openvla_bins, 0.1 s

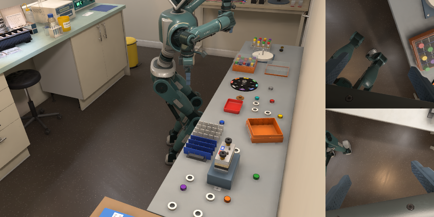R 129 -162 1551, 5 83 55, -1 55 -83, 110. L 432 -552 2068, 6 84 54, 49 45 -75, 110. Base. Camera 915, -5 -83 -55

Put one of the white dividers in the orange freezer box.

128 128 128 128 128 128 255 128 128 129 128 126 129 255 128 128 128
